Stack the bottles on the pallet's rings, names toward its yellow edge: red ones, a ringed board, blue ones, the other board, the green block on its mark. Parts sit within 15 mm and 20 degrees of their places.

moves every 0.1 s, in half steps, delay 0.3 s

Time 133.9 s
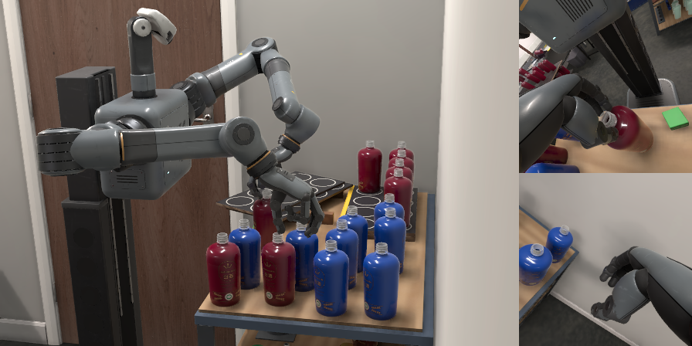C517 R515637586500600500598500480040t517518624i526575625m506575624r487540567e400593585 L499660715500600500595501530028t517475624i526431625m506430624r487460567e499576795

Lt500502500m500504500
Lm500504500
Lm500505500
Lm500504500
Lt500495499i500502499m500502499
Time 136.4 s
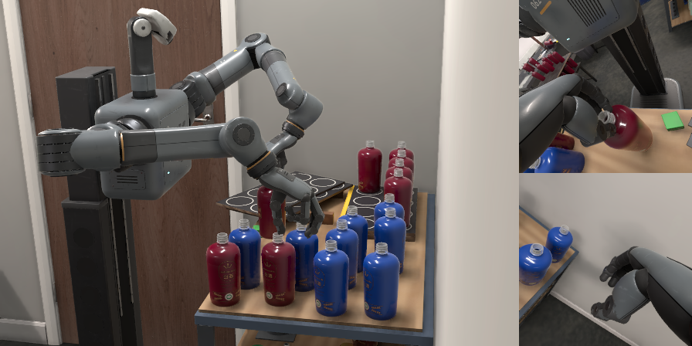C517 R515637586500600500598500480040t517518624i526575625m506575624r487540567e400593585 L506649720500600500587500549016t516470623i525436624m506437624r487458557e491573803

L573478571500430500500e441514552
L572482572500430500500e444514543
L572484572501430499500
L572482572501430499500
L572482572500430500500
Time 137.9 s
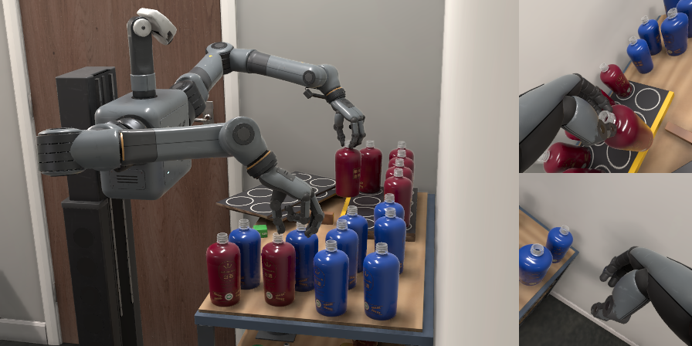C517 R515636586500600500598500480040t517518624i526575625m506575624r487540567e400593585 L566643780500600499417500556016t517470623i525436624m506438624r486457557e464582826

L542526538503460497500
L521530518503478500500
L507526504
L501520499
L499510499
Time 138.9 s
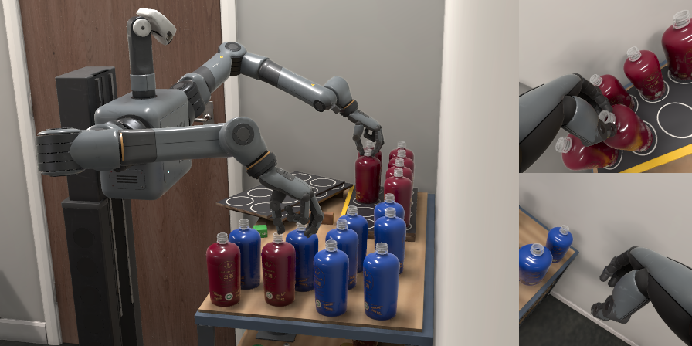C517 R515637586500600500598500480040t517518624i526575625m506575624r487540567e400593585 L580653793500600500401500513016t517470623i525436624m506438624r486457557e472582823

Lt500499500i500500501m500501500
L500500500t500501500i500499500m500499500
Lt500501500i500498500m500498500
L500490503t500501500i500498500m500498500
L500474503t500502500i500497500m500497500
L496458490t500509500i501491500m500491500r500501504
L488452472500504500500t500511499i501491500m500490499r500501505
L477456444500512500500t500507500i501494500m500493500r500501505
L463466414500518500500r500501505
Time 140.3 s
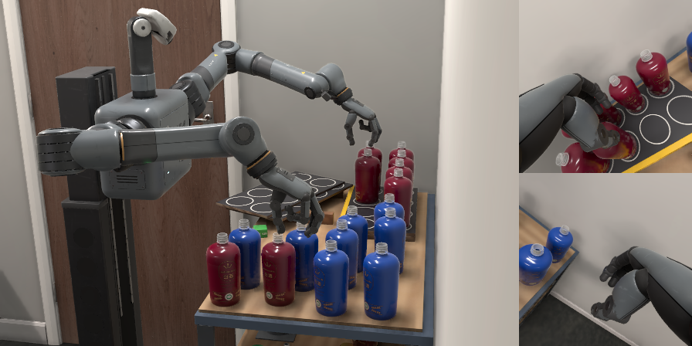C517 R515637586500600500598500480040t517518624i526575625m506575624r487540567e400593585 L570640772501600500404501528041t517482624i526425624m506425625r487459565e468580824

L449504386500524500500
L447502385499524501500
L447504388499524501500e538478467
L447506385499524501500e543476458
L449504386499522501500e547480454
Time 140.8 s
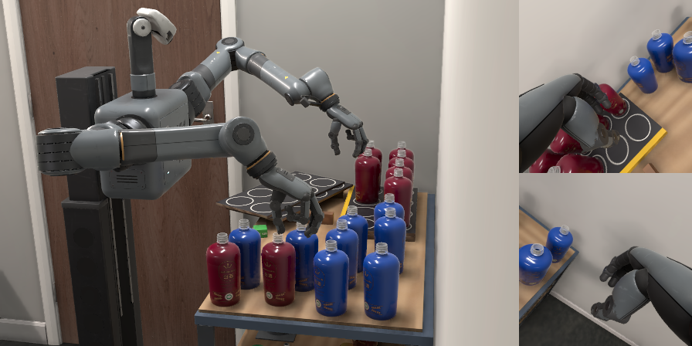C517 R515637586500600500598500480040t517518624i526575625m506575624r487540567e400593585 L555640740501600500413500549040t517482624i526425624m506425625r487460567e475577819

L450506388500522500500e550482448
L449508386499524499500e553482440
L449510386497524500500e551486433
L449510386499524501500e551490427
L449510389500524500500e547492420
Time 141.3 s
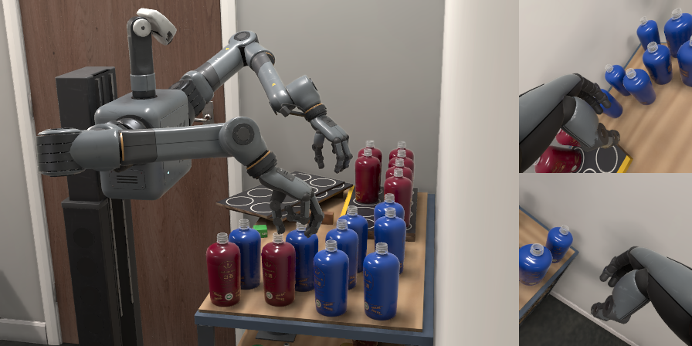C517 R515636586500600500598500480040t517518624i526575625m506575624r487540567e400593585 L541642709500600501426500567040t517482624i526425624m506425625r487460567e489571805

L450510388499522499500e544494414
L450510388499522499500e540500410
L449512386499524501500e534504405
L450514388499524501500e528508402
L450514388499524499500e520510399
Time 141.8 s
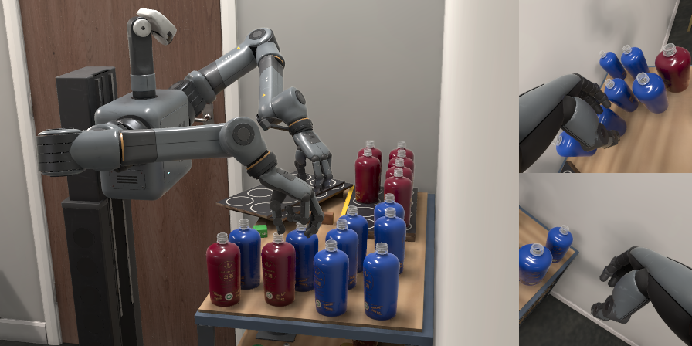C517 R515636586500600500598500480040t517518624i526575625m506575624r487540567e400593585 L526645677500600500442500582040t517482624i526425624m506425625r487460567e501569781

L452514392499522499500e513514401
L455512397499520499500e506518405
L463510417499518499500e499516424
L475508442497512500500e496512446
L488502469497506500500e498508473
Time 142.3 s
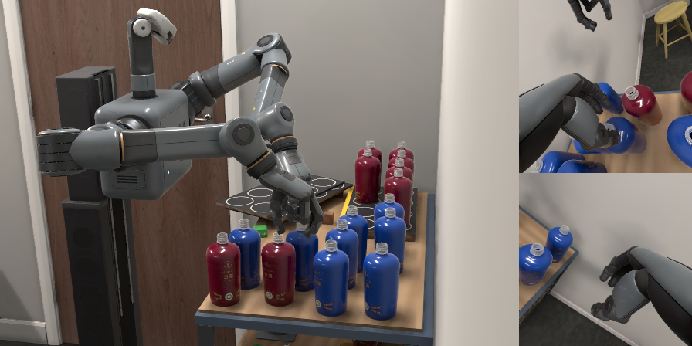C517 R515637586500600500598500480040t517518624i526575625m506575624r487540567e400593585 L511649646500600501462499593040t517482623i526425624m506425625r487460567e506571753

hold
L501500501
hold
hold
L500510500
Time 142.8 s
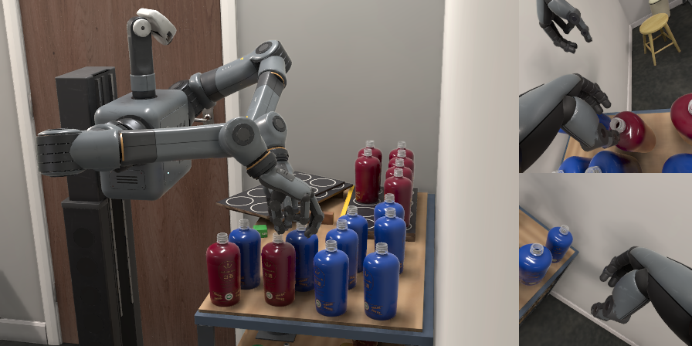C517 R515637586500600500598500480040t517518624i526575625m506575624r487540567e400593585 L506651635500600500470500595040t517482624i526425624m506425625r487460567e505573745

L500520500t500497500i500502500m500503500
L501532501t500495500i500504500m500505500
L500538503m500505500
L499534501t500496500i500504500m500504500
L499526499i500500501m500502499
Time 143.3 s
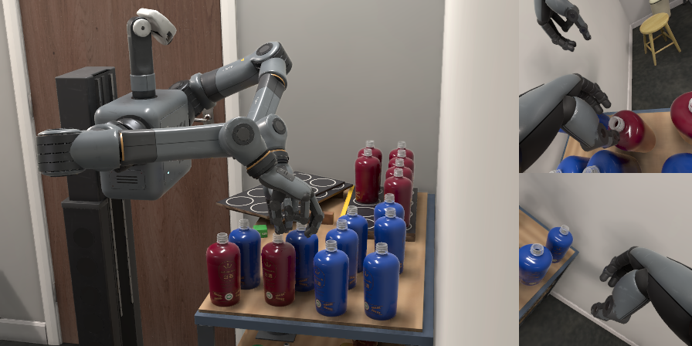C517 R515637586500600500598500480040t517518624i526575625m506575624r487540567e400593585 L506654635500600500469500595037t517480624i526426624m506427625r487460567e506576744

L500512500t500490498i500504499m500505498r500500498
Lt500499500i500501500m500501500r500501500
Lt500492498i500505499m500504499r500500499
L500500500t501488497i499507499m500506499r500500497
Lt502480494i499510498m500510497r500500497
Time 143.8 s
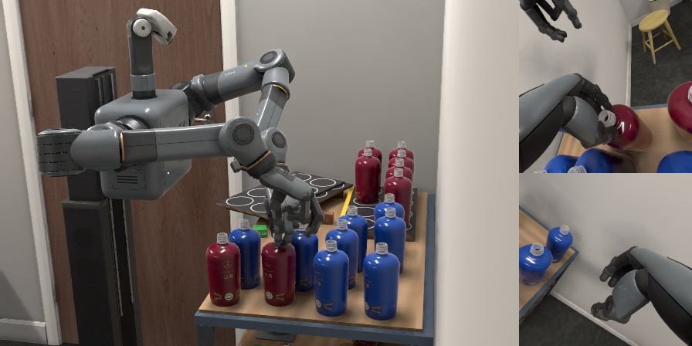C517 R515637586500600500598500480040t517518624i526575625m506575624r487540567e400593585 L506660635500600500469500595023t517472623i526431624m506433623r487460566e507580744

L500498500t502479492i499511497m500510496r500500497
L500484500t502478492i499513496m500511496r500500497
L500470500e492476500
L500462500r500500497e489470500
L499462501t503479492
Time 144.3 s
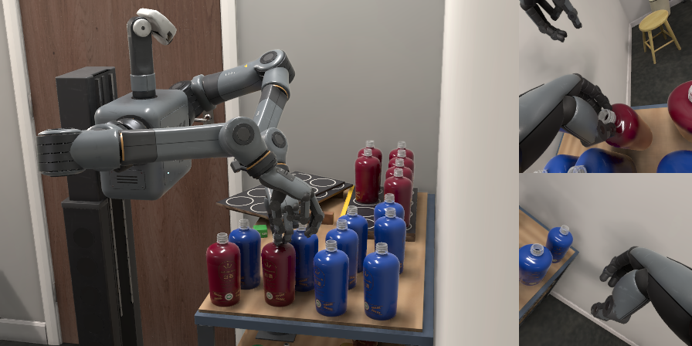C517 R515637586500600500598500480040t517518624i526575625m506575624r487540567e400593585 L506660636500600500469500595016t517468622i525433624m506437623r487460562e507579744

L499476501r500499497
hold
hold
Lr500499499
L499494499
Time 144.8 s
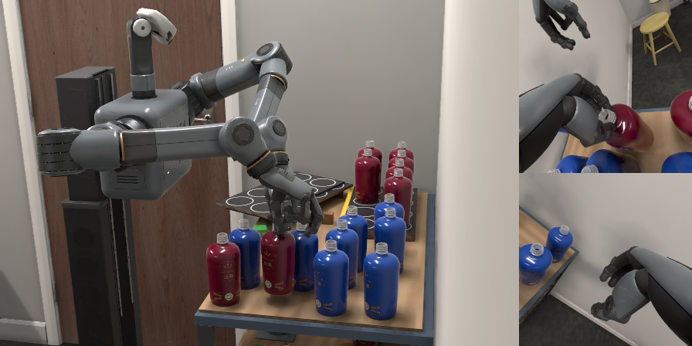C517 R515637586500600500598500480040t517518624i526575625m506575624r487540567e400593585 L506653636500600500469500595016t516468622i525434624m506437624r487459558e505574745

L497480497500502500500
L497462494500506500500
L496430490500512500500
L494400489500516500500
L497384497499520499500
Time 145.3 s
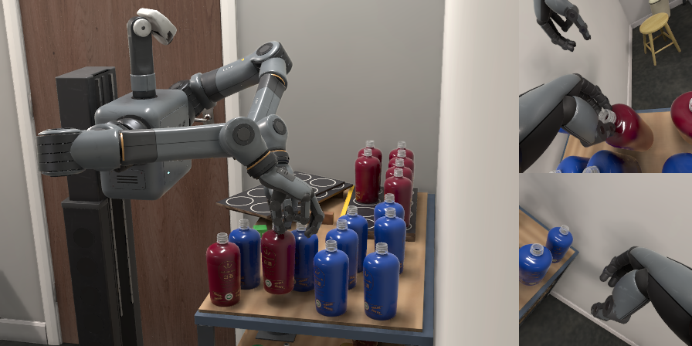C517 R515637586500600500598500480040t517518624i526575625m506575624r487540567e400593585 L506650635500600500471500596016t516468622i525434624m506437624r487458557e505573745

L503378511499524499500e495480526
L513386535500528500500e502490541
L522402560500530500500e508502555
L532432587500528500500e511514575
L538462607501526501500e511524586
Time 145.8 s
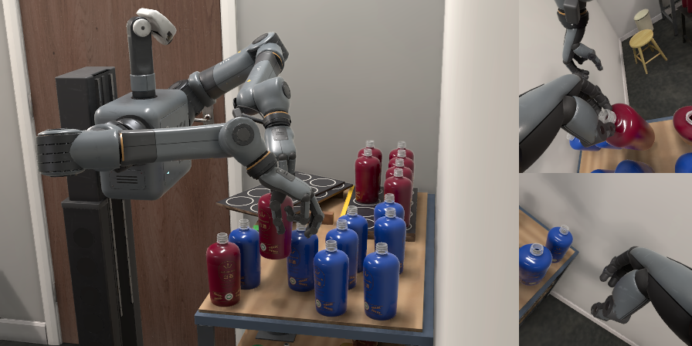C517 R515637586500600500598500480040t517518624i526575625m506575624r487540567e400593585 L506622635500600499489501599016t516468622i525434624m506437624r487458557e503567752

L541490615501524501500t504479492i499513496r500499500e508532592
L541508618501522501500e501536593
L543520617503518500500e494536589
L544524615503518500500e488534581
L546526614501518501500e484534574
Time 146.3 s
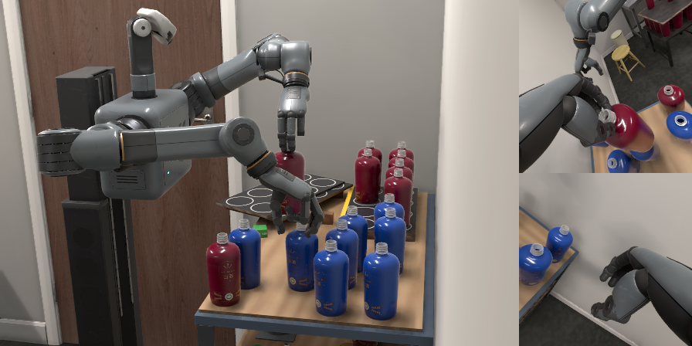C517 R515637586500600500598500480040t517518624i526575625m506575624r487540567e400593585 L515610661500600498515502599016t517468622i525434624m506437624r486457557e505574776

L547530612501518501500e481534568
L550530612503518500500e480530558
L553532612503518500500e480528550
L554534608501516501500e482526541
L557538605501516501500e486524531
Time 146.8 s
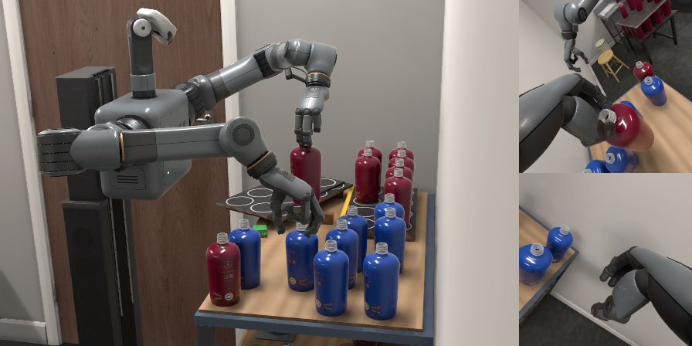C517 R515636586500600500598500480040t517518624i526575625m506575624r487540567e400593585 L528617692500600498532501595016t517468622i525434624m506438624r486457557e501583796

L560540602503518500500e492522520
L562542602503518500500e497522511
L564542601503518500500e501520504
L564542598503518500500
L564544598503518500500
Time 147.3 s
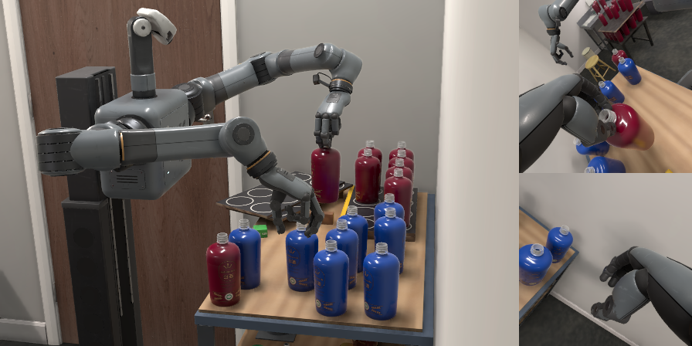C517 R515637586500600500598500480040t517518624i526575625m506575624r487540567e400593585 L544627721500600498548502588016t518468622i525434624m506438623r486457557e498589804

L562546599503518500500
L561546601503518500500
L558546598503516500500e526520464
L552546590504514499500e532516456
L545546577504514499500
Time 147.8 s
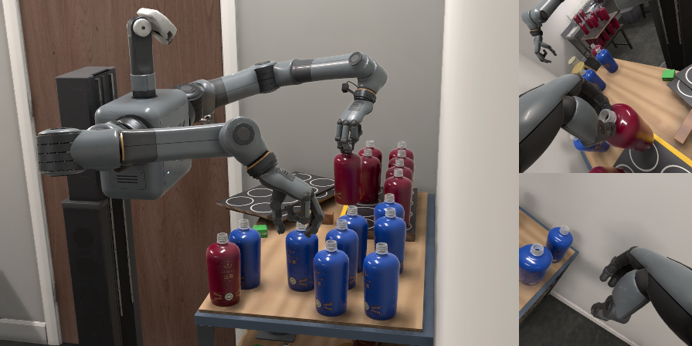C517 R515637586500600500598500480040t517518624i526575625m506575624r487540567e400593585 L562638748500600498562502578016t518468622i525434624m506438623r486457557e502597801

L528542549
L512536520503504500500
L502528507
L499518501
hold
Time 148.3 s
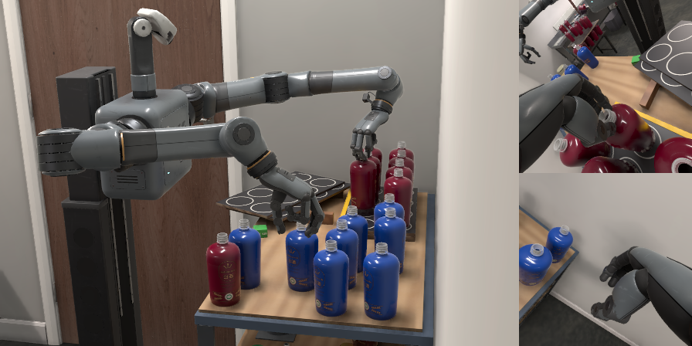C517 R515637586500600500598500480040t517518624i526575625m506575624r487540567e400593585 L574651767499600497570502571016t518468622i525434624m506438623r486457557e508602790

hold
hold
R500486500 L500504500t502484495i499510497m500508497
R499472501 L500502500t500494498i500503499m500503499
R499474501 L500500500t500501500i500499500m500499500
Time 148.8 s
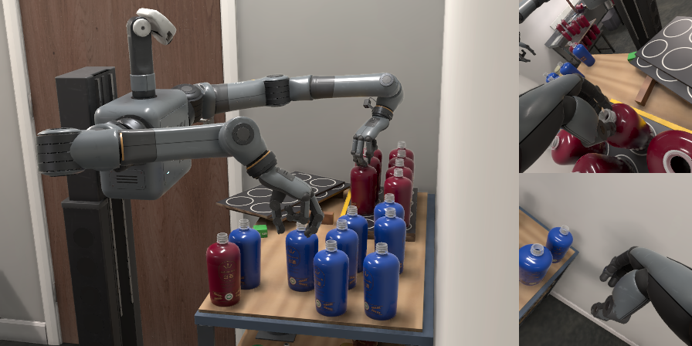C517 R515636586500600500598500480040t517518624i526575625m506575624r487540567e400593585 L574654767500600498571501570016t518468622i525434624m506438623r486457557e508603790

R497486500 L500496500t500501500i500499500m500498500
R499506499 L500484500t500501500i500498500m500498500
R500520500 L499468499t500502500i500498500m500498500
R497516500 L490456487501496499500t500506500i501494500m500493500r500501501
R497506500 L478452471500492500500t500509500i501493500m500491500r500501505
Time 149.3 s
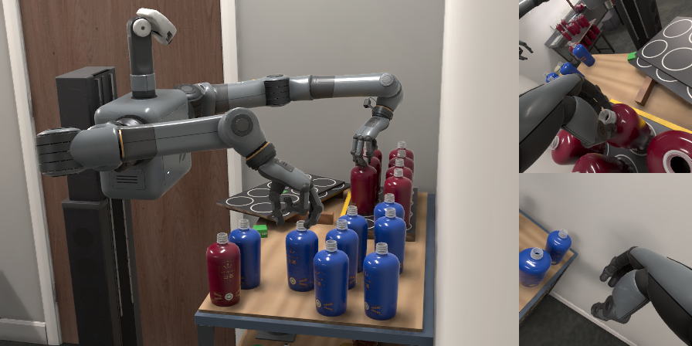C517 R515632586500600500598500480040t517518624i526575625m506575624r487540567e400593585 L574653767499600499571501570020t518471623i525432624m506436624r486457557e508602790

L458460445500484500500t500508501i500495501m500492501r500503507e467474554
L439472422500478500500t499505501i500499501r500502507e457472564
L429484409499474501500r500501505
L426492404499472501500t500501500i500501500m500499500
L426496401499474501500
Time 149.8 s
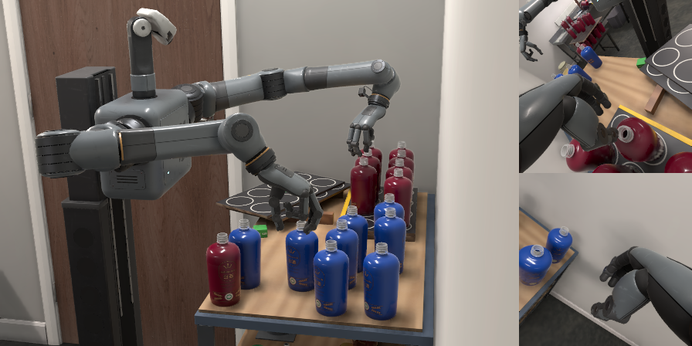C517 R514635586500600500598500480040t517518624i526575625m506575624r487540567e400594585 L567642758501600500564500576037t517480623i526424625m506426624r487459562e501596801

L426498401497474500500r500500501e475486526
L426500401497472500500e479482519
L426502404497472500500e489486509
L428504402497474500500e494490503
L429504403499474501500e501490496
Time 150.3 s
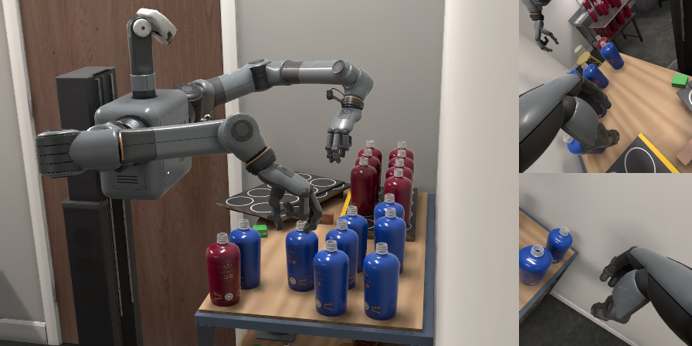C517 R514635586500600500598500480040t517518624i526575625m506575624r487540567e400593585 L547640732501600500543500590039t517481623i526425625m506425625r487460566e493592810

L428506402499472501500e508484486
L428506402497472500500
L426506401499474499500
L428508402499474499500
L426510401497474500500
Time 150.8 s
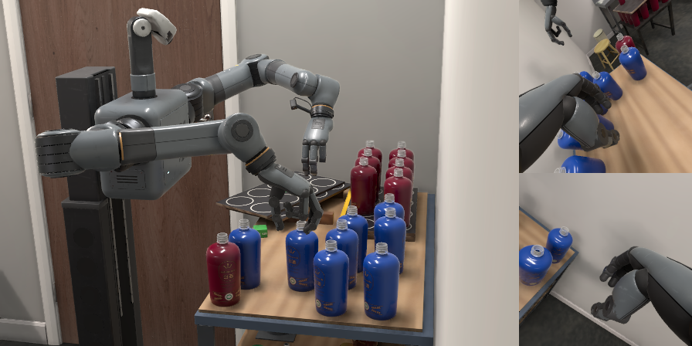C517 R514635586500600500598500480040t517518624i526575625m506575624r487540567e400594585 L527642706500600500518500598039t517481623i526425625m506425625r487460567e494588808

L428510402497474500500
L428510402500474500500e544490417
L426510401499474499500e544494403
L426512401499474499500e541504392
L428514402499474499500e534512379
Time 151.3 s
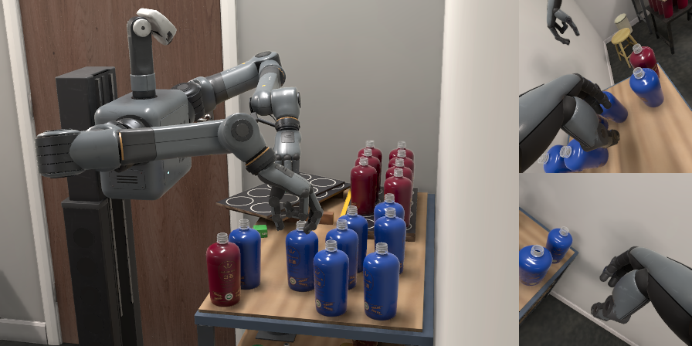C517 R514635586500600500598500480040t517518624i526575625m506575624r487540567e400594585 L506644680500600500493500600039t517481623i526425625m506425625r487460567e505586791

R500500500 L429516401499472499500e523512370
L431514402499472499500e511510365
L434514408499476499500e497508371
L438514417499478499500e486508383
L455510440499484499500e483506414
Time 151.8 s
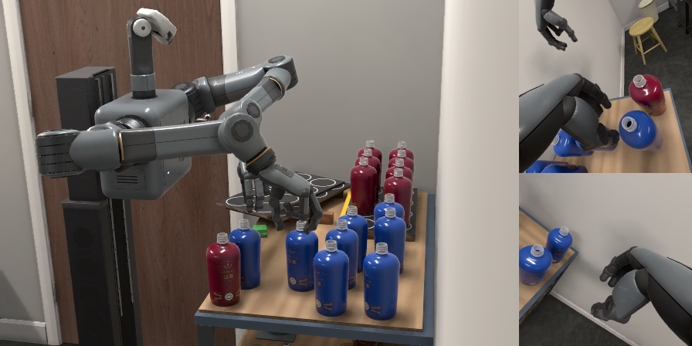C517 R514635586500600500598500480040t517518624i526575625m506575624r487540567e400594585 L486648653500600501468499595039t517481623i526425625m506425625r487460567e512587758

L474506464499490499500e486504448
L488504483
hold
hold
hold
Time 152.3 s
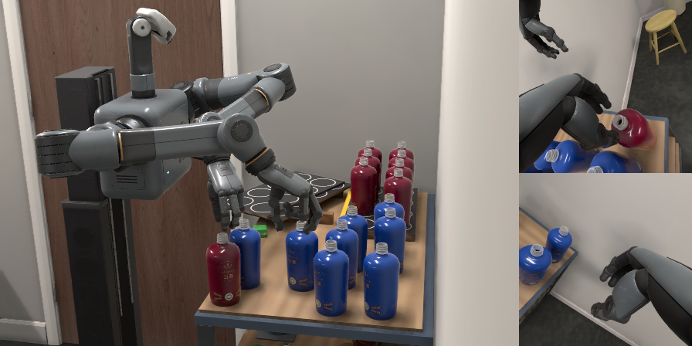C517 R514635586500600500598500480040t517518624i526575625m506575624r487540567e400594585 L473651637500600500454500589039t517481623i526425625m506425625r487460567e508588737

L500508500
L500520500t500498500i500504500m500503500
L500532500t500495500i499506500m500505500
L500538503m500505500
L500532503m500504500
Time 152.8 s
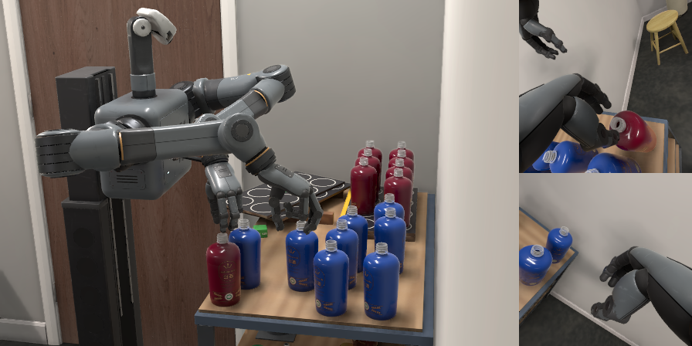C517 R514635586500600500598500480040t517518624i526575625m506575624r487540567e400594585 L473652637500600500454500589039t517481623i526426625m506425625r487460567e508590737

L500524500t500498500i500502500m500502500
L500514500t500491498i500505498m500504498r500500498
Lt499500500i500500499m500501500r500500501
Lt500501500i500498500m500499500r500500501
Lt500504501m500501501r500500501
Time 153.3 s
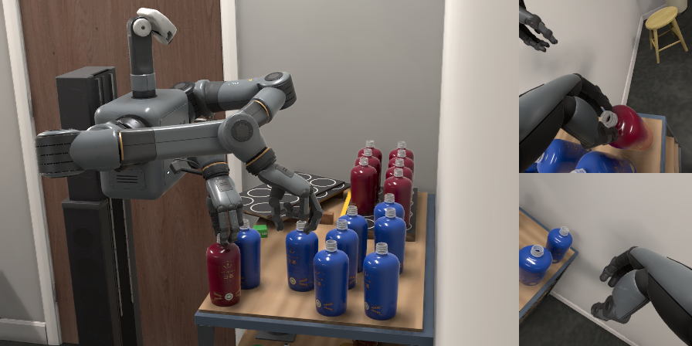C517 R514635586500600500598500480040t517518624i526575625m506575624r487540567e400594585 L473660637500600500454500589028t517476623i525432625m506431624r487460567e509594736

Lm500504501
Li500499500m500504500
Lm500505500
Lm500505500
Lm500505500
Lt500494499i500502500m500502499
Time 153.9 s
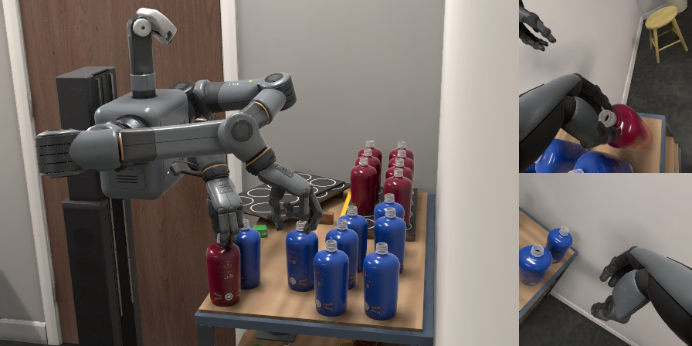C517 R514635586500600500598500480040t517518624i526575625m506575624r487540567e400594585 L473660637500600500454500589026t517476623i526431625m506436625r487460567e509594736

Lt501484497i499507499m500505497r500500497
Lt502476493i499511497m500508495
Lt501484495i499507498m500508496r500500497
L500496500t501484496i499508498m500511496r500500497
L500484500t501485496i499509498r500500497
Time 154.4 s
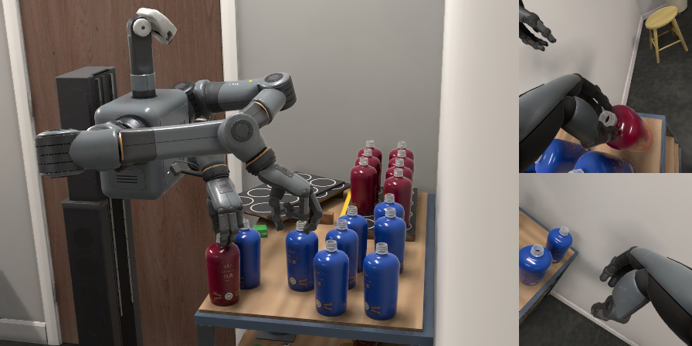C517 R514635586500600500598500480040t517518624i526575625m506575624r487540567e400594585 L473660637500600500454500589018t517471623i525434624m506439624r487460565e509594736

L500470500t501483495r500500497e497478503
L500464500t502480493i499510497m500512495r500500497
L497464500t502477492i499511497m500513494
L499476501t502476491i499512496r500499497
L500490500
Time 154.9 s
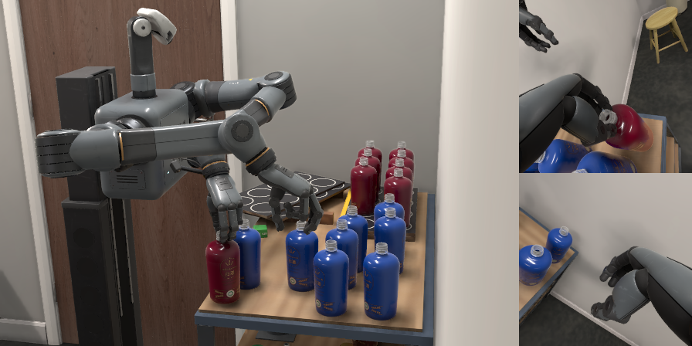C517 R514635586500600500598500480040t517518624i526575625m506575624r487540567e400594585 L474657637500600500454500589016t517470623i525435624m506441624r487460561e508591737

hold
L500498500r500499499
L500496500
L499484499500504500500
L499466496500510500500
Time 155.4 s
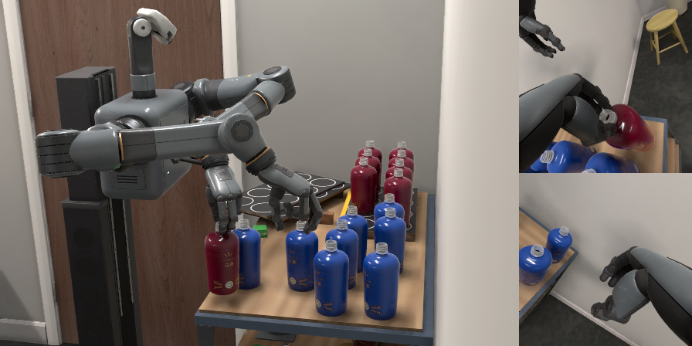C517 R514635586500600500598500480040t517518624i526575625m506575624r487540567e400594585 L473653637500600500454500589015t517470623i525435624m506441624r487459557e508590737

L498436490500520500500
L501410487500528500500
L508392491500538500500e496458527
L516384501500546500500e499464535
L530388521499552501500e505482547
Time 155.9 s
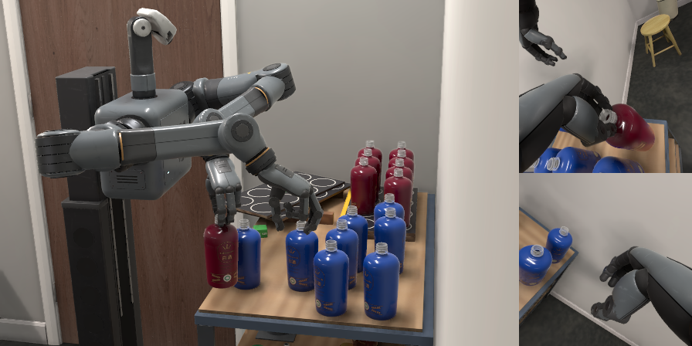C517 R514635586500600500598500480040t517518624i526575625m506575624r487540567e400594585 L473643635500600500464500593015t517470623i525435624m506441624r487458557e508585739

L544402540499556501500
L560428564500556500500
L571458582500554500500
L574486591500546500500
L574504594501540499500
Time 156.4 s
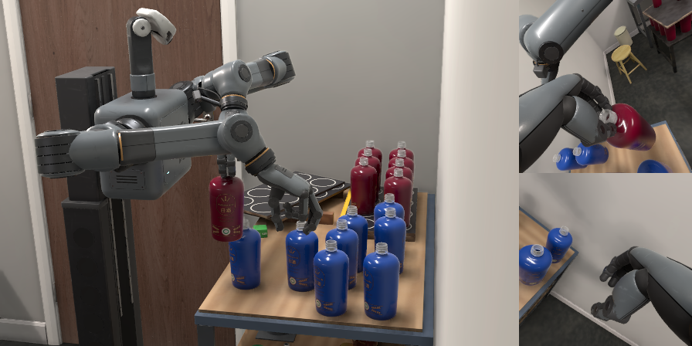C517 R514635586500600500598500480040t517518624i526575625m506575624r487540567e400594585 L481614640500600499510501599015t517470623i525435624m506441624r487458557e510582753

L575514598503538500500
L575518598503536500500e500540561
L574520596503536500500t501477492r500499500e497534552
L574522596503536500500e495528543
L572524595503536500500e495526534
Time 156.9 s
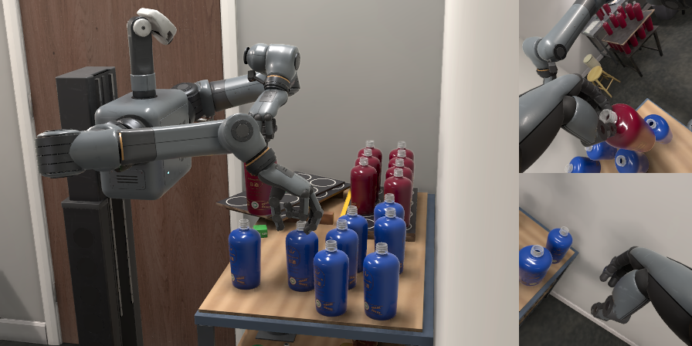C517 R514635586500600500598500480040t517518624i526575625m506575624r487540567e400594585 L502612665500600498550501587015t517470623i525435624m506441624r487458557e512595772

L574526594503536500500e493526530
L574530594503536500500e496518521
L572536592503536500500
L574540591504536499500
Re500500500 L572544589504536499500e497502506
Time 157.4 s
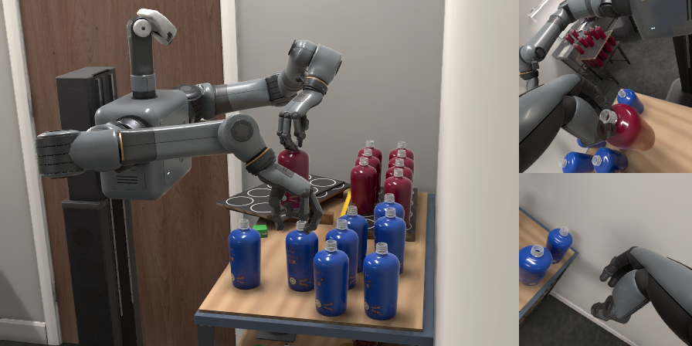C517 R514635586500600500598500480040t517518624i526575625m506575624r487540567e400594585 L522618691500600497576502565015t517470623i525435624m506441624r486457557e511602782

L573548588506536500500e496478504
Re500498500 L575550587504536499500e497458497
L576550585503536500500e500454486
L576552585504536499500e504460473
L575556584504536499500e504460459
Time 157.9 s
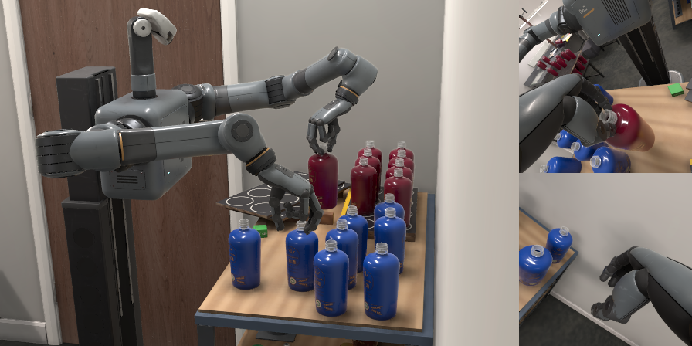C517 R514635586500600500598500480040t517518624i526575625m506575624r487540567e400594585 L543630715499600498594501535015t517470623i525435624m506441624r486457557e510600784

L571556580504534499500e506456442
L562550571504530499500e507472432
L549544559506524497500e509494436
L529536536504514496500e506504462
L512530517503506497500e503508483
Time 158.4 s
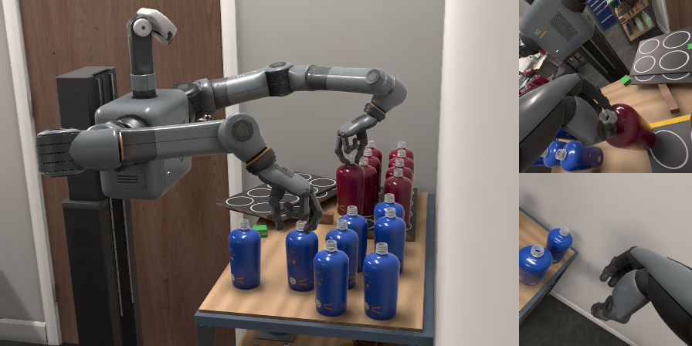C517 R515635586500600500598500480040t517518624i526575625m506575624r487540567e400593585 L563645736498600497600502503015t516470623i525435624m506441624r486457557e512590771

L503522508504502499500
L499516504
hold
hold
hold
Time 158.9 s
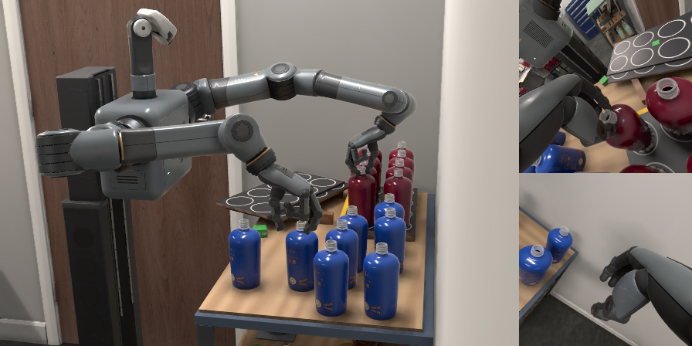C517 R514635586500600500598500480040t517518624i526575625m506575624r487540567e400594585 L568654742499600498600501494015t516470623i525435624m506441624r486457557e513592766

hold
L500504500t501488497i500506499m500507497
L500502500t499500500i500501500m500501500
Lt500501500i500499500m500499500
L500498500t500501500i500498500m500498500
L500486500t500501500i500498500m500498500
L500472500t500502500i500497500m500497500
